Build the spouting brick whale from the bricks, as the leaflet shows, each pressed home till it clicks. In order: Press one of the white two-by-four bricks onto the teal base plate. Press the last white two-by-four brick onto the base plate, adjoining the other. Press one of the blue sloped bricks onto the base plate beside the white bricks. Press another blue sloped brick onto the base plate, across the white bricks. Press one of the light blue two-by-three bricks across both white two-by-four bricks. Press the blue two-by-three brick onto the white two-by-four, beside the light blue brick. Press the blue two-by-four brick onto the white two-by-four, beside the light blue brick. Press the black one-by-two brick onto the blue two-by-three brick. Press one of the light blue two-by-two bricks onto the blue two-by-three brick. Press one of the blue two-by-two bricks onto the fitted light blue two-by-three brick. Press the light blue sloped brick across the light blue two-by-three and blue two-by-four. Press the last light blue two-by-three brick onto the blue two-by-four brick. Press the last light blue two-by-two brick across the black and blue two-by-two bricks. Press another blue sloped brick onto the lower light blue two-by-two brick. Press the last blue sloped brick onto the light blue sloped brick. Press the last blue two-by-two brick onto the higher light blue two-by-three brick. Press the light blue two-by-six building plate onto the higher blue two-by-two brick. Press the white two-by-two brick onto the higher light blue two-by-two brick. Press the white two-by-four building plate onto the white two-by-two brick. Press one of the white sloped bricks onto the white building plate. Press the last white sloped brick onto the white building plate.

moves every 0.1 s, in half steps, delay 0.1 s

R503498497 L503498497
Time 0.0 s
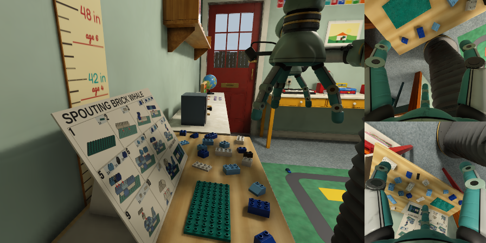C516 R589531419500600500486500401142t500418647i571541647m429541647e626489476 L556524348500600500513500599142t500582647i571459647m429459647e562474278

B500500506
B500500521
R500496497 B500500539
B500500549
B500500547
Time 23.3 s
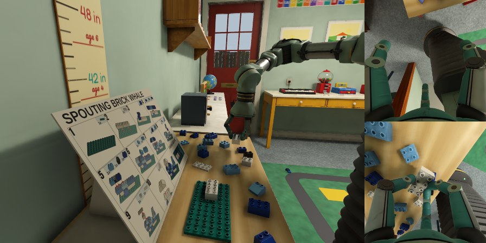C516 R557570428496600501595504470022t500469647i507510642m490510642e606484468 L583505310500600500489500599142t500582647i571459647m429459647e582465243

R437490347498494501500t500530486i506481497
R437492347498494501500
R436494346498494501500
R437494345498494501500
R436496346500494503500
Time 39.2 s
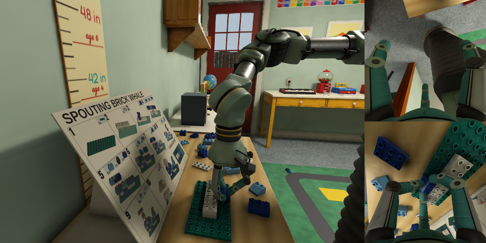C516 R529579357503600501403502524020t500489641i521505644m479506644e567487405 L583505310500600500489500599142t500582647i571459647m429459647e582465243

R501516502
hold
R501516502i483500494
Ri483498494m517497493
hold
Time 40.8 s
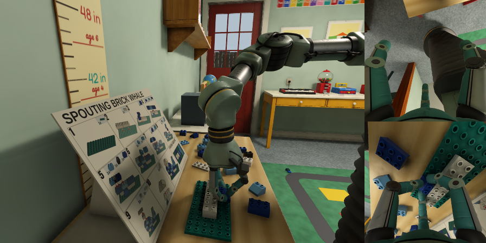C516 R528580357514599502404513524020t500488642i519499642m478503644e567492399 L584505310500600500489500599142t500582647i571459647m429459647e582465243

R505522503
R505522503505500493500
Ri486504496
hold
R507520505i492499497m515499495
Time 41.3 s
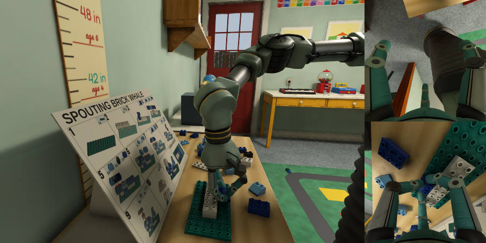C516 R528580357516599502404515524020t500488641i518498642m477503644e567492398 L584505310500600500489500599142t500582647i571459647m429459647e582465243

R507510505t500500499i497501499m505500499
R507500505t500499500i501501500m499500500
R505494503t500497500i502503500m498501500
R507494502t500496501i503504500m497502500
R508494504t500495501i503504501m496503500
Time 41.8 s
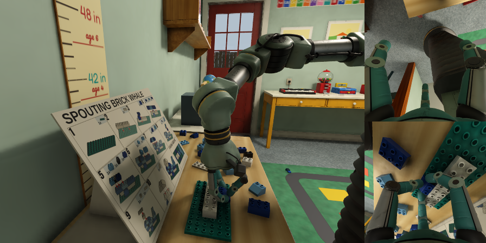C516 R529580357518598504404516524025t500486641i521498641m475504645e567491398 L583505309500600500489500599142t500582647i571459647m429459647e582465243

R511492501t500489503i508509503m496508501
R511492501t500488504i507515505m499508502
R510490500t500489504i504513504m500508502
R510482500t500493502i502510502m501505501
R508474501t500501501i496504501m504501500
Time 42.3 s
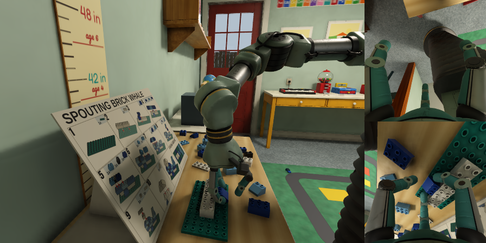C516 R530578357518598504404517524044t500471646i527514646m473514646e567490399 L583505310500600500489500599142t500582647i571459647m429459647e582465243

R504472502498500507500i496500500m505499500
R500478503497500513500
R495482504495500519500t500504500i496497500m504498500
R493486504495500519500t500504500i496498500m504498500
R491484505497500521500t500504500i496498500m504498500
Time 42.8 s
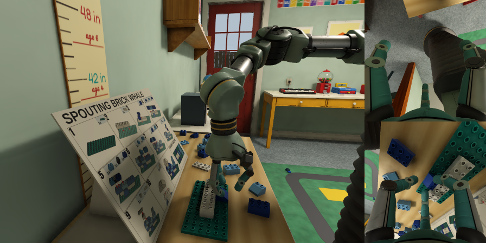C516 R530574358509600502403508524033t500476646i522513646m479512646e567485404 L583505310500600500489500599142t500582647i571459647m429459647e582465243

R493486504495500519500t500504500i496498500m504498500
Rt500504500i496498500m504498500
R498494501498498507500t500504500i496498500m504498500
Rt500504500i496497500m504498500
Rt500504500i496497500m504498500
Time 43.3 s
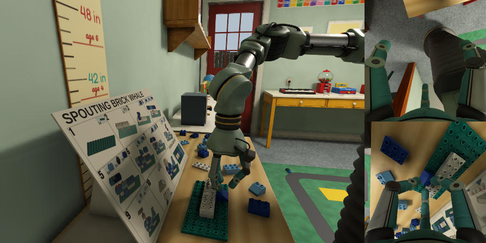C516 R528573358500600500403500523021t500482646i517510646m484509646e568483407 L583505310500600500489500599142t500582647i571459647m429459647e582465243

Rt500504500i496497500m504498500
Rt500504500i496498500m504498500
Rt500504500i496498500m504498500
Rt500504500i496498500m504497500
Rt500504500i496497500m504497500
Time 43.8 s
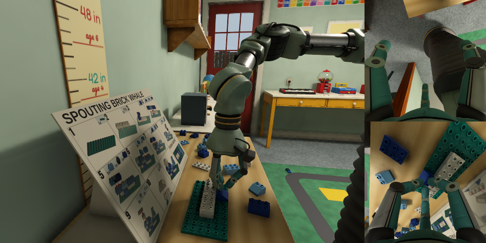C516 R528573358500600500403500523009t500488646i511507647m489506647e568483407 L583505310500600500489500599142t500582647i571459647m429459647e582465243

Rt500504500i496497500m504497500
Rt500504500i496497500m505498500
Rt500504500i495498500m505498500
Ri497499499m502499499
Rt500504498i494497497m506496497
Rt500505497m507496496
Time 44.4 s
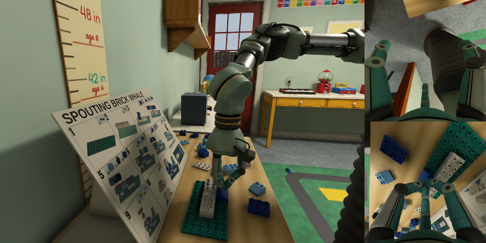C516 R528573358500600500403500523000t500493647i507504647m494504647e568483407 L583505310500600500489500599142t500582647i571459647m429459647e582465243

Rt500504498
R498502501i494497497
R494506499
R494508499m506496497
R497508500
R501510502
R503512500
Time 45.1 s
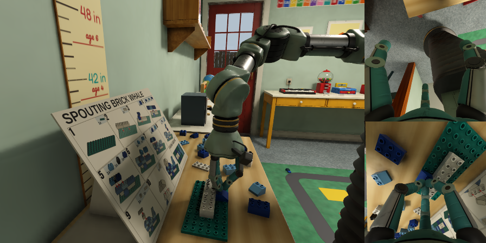C516 R526575358500600500403500523000t500493647i507504647m494503647e568484406 L583505310500600500489500599142t500582647i571459647m429459647e582465243

R504514502
R504518502
Rm505497497
Rt500504498m505498497
R506516501
Rt500504498i495498498
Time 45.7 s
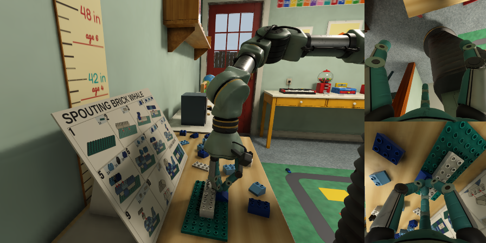C516 R526575358499600500403499523000t500492647i506503646m493503646e568485406 L584505310500600500489500599142t500582647i571459647m429459647e582465243

Ri495498498
R507514502
R507504502
R507492502t500503498
R506480501m505499498
R505470503500502500500i496498498
R508460509498508501500t500496499i501501499m499502499
R513460523498520501500t500484500i512507500m487508500
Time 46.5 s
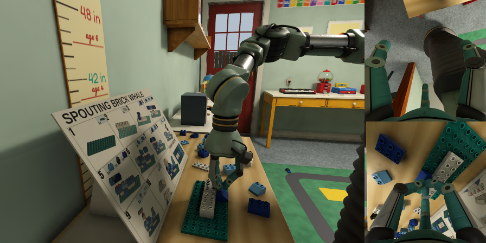C516 R526572358500600500403500523000t500492646i507504647m494504647e568482407 L583505310500600500489500599142t500582647i571459647m429459647e582465243

R526468554500546500500t500479500i519512500m480512500
R540482584500572500500t500480500i519511500m481511500
R549492607500592500500t500489500m488507500
R555496615500598500500i506503500e537482605
R554496616500602500500e543490607
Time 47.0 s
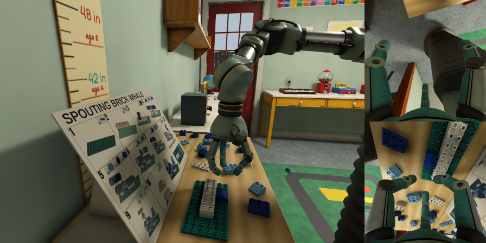C516 R533568372499600500422500562045t500469646i526515646m474516646e573477425 L583505310500600500489500599142t500582647i571459647m429459647e582465243

R554498616500602500500m499500500e548494603
R554500613500602500500m500499500e555504605
R554502613500600500500e560502598
R555502615500600497500
R555502615499602498500
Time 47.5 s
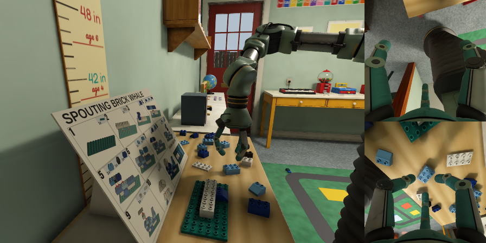C516 R544568397499600500485500599047t500469646i527516647m473515646e586476448 L583505310500600500489500599142t500582647i571459647m429459647e582465243

R554502613500602500500
R554504613500602500500e584536589
R553508612502600499500
R552510610502598499500
R547512598502586499500
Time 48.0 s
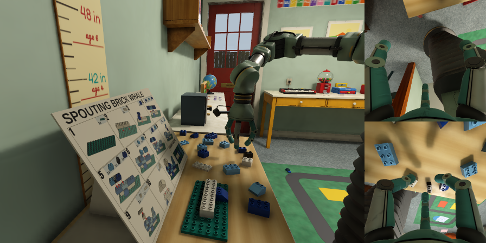C516 R554569419500600500550501586046t500469646i527516647m473515646e601480464 L583505310500600500489500599142t500582647i571459647m429459647e582465243

R542512582500574500500
R528514557500552500500
R518512534500534500500
R508508516
hold
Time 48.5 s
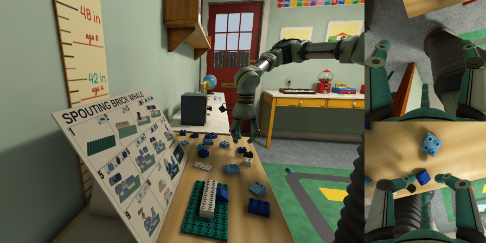C516 R562573436500600499587500550046t500469646i527516647m473515646e615485474 L583505310500600500489500599142t500582647i571459647m429459647e582465243

hold
hold
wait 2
R502496496
R501496494
hold
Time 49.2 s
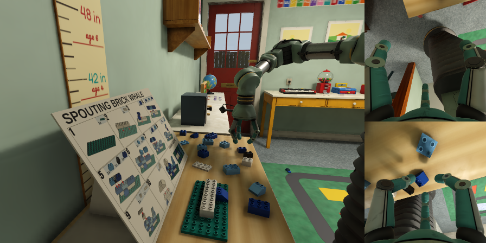C516 R562573436500600500587500549046t500469646i527516647m473515646e615485474 L583505310500600500489500599142t500582647i571459647m429459647e582465243

hold
hold
R504510499
R504524499500502500500
R504534499
R502532499
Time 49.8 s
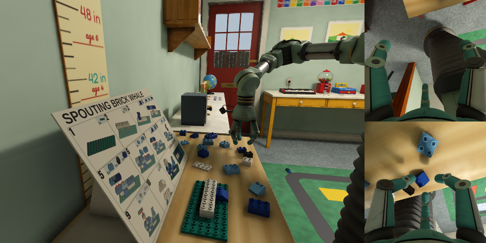C516 R563576436500600500587500549046t500469646i527516647m473515646e614487474 L583505310500600500489500599142t500582647i571459647m429459647e582465243

R502524499
R502514499
R502506499
hold
hold
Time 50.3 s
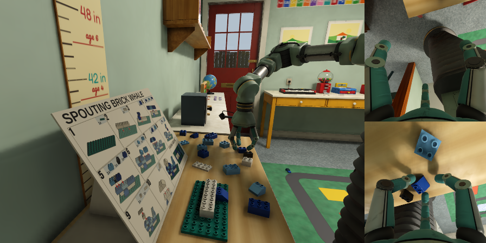C516 R562580436500600500588500548046t500469646i527516647m473515646e613488473 L583505310500600500489500599142t500582647i571459647m429459647e582465243

Rt500504500i497498500m503498500
Rt500512500i490494500m510494500
R503498497i490494500m510494500
Rt500504500i497499500m502499500
Rt500504497i495497497m507495496
Rt500510494i489494493m514490491
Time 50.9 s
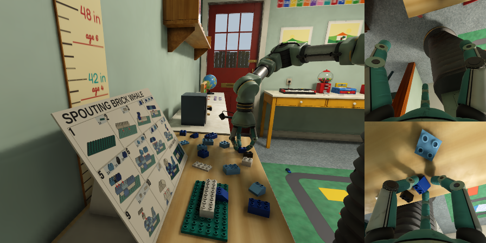C516 R562580436500600499588500548033t500475647i519511647m478514648e613489473 L583505310500600500489500599142t500582647i571459647m429459647e582465243

Rt500514493i485491491m518487490
Rt500513494m515487491
Rt500514494m513484492
Ri498499500m511483493
Rm510482493
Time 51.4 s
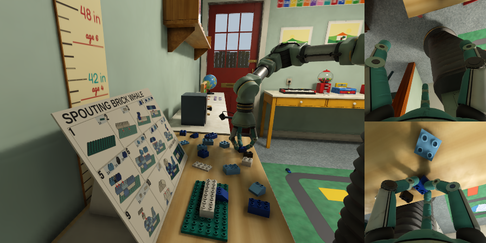C516 R563581436500600500588500548018t500477645i505503638m484516645e613489473 L583505310500600500489500599142t500582647i571459647m429459647e582465243

Rm510481493
hold
Rm510480492
R502496499
R502486499
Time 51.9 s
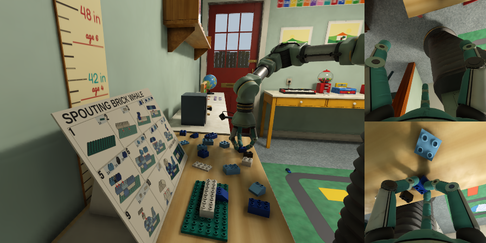C516 R563581436500600500588500548018t500477645i505503639m483515646e613489473 L583505310500600500489500599142t500582647i571459647m429459647e582465243

R500476497
R492460484500494500500
R481452467500484500500m510480492
R458450436502470499500
R441458412502460499500e414468439
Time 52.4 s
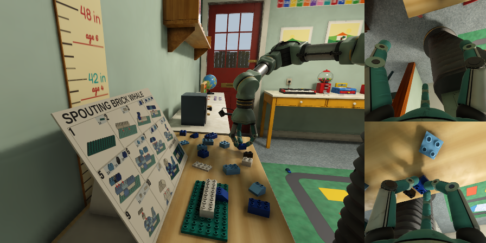C516 R561575433500600499585500553018t500477646i505503639m482514646e610485471 L583505310500600500489500599142t500582647i571459647m429459647e582465243

R423468387500450497500m510480491
R414476376499444498500
R411480369497440497500
R411484366497440497500
R411490366497440497500
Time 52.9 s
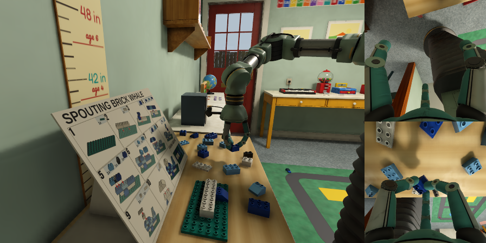C516 R545569412502600500563499578019t500476646i505503639m481513646e592481456 L583505310500600500489500599142t500582647i571459647m429459647e582465243

R411492366497440500500
R409496367497440500500
R411498369496440501500
R414500374497442500500
R421504381496446501500t501514495m512480491
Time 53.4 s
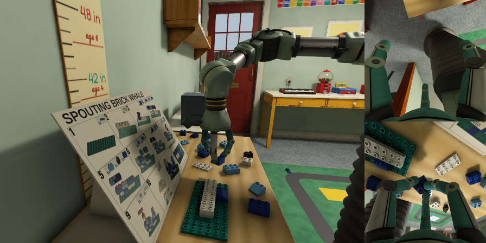C516 R525568384505600499523500597019t500476646i505503639m480513646e573483427 L583505310500600500489500599142t500582647i571459647m429459647e582465243

R432508398497454500500
R447510419497462500500 L503498500
R465512448497474500500
R482514471498484501500
hold
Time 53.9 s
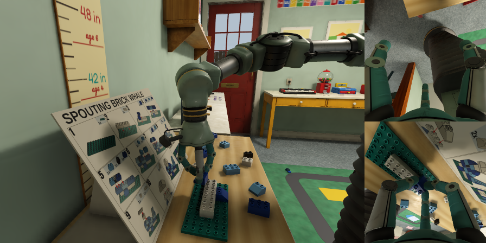C516 R510571363507600499489502599020t500475646i505503639m479512646e567493395 L583505309500600500489500599142t500582647i571459647m429459647e582465243

R502504499500498503500
hold
hold
hold
hold
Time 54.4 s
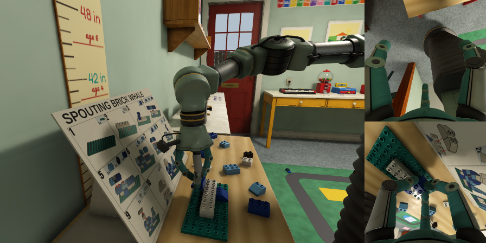C516 R509572362505600499487502599020t500475646i505503639m479512646e567493395 L583505310500600500489500599142t500582647i571459647m429459647e582465243

hold
hold
R505498503
hold
R505498503
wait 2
R503498503499484506500
R501502504499472508500
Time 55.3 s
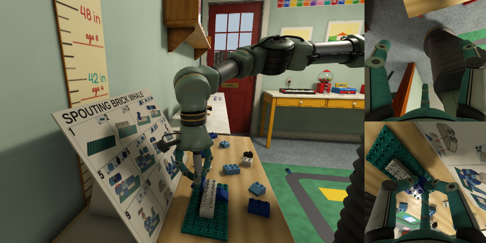C516 R510572362505600499487502599020t500475646i505503639m479512646e567493396 L583505310500600500489500599142t500582647i571459647m429459647e582465243

R501510504499472508500
R504520502
R506524501
R507520499
R506514501
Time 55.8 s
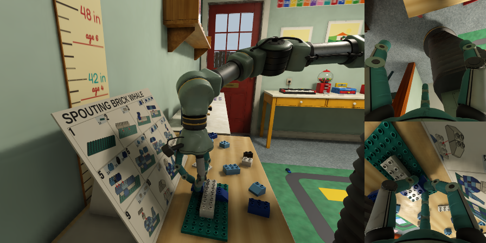C516 R509575362502600499474502596020t500475646i505503639m479512646e567494397 L583505310500600500489500599142t500582647i571459647m429459647e582465243

R506510501
R504508502
R504506502
hold
hold
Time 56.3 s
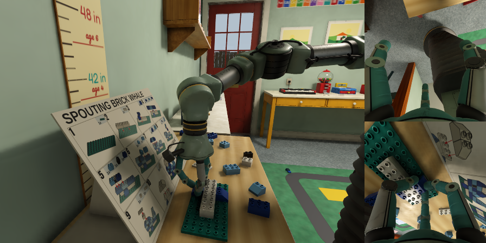C516 R510578362501600499474502596020t500476646i505503639m479512646e567496397 L583505310500600500489500599142t500582647i571459647m429459647e582465243

hold
R504502499
R503500497t501515494m512481491
hold
hold
hold
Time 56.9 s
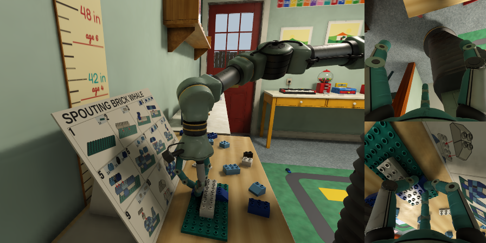C516 R509578362502600499474502596020t500476646i505503639m479512646e567496396 L583505310500600500489500599142t500582647i571459647m429459647e582465243

R504500502
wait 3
R504504502500500503500
R505506503501500504500
R507508502502500509500
R507510502503500510500
R507512502503500510500
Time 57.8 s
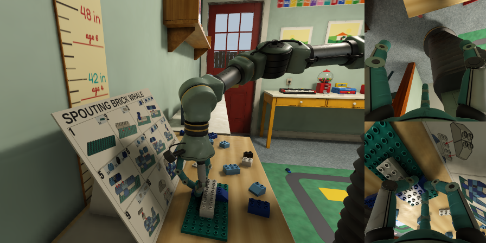C516 R510579362498600499474500596020t500476646i505503639m479512646e567495399 L583505310500600500489500599142t500582647i571459647m429459647e582465243

R507514502502500509500
R504516502t501515494
R504516502501500504500
hold
hold
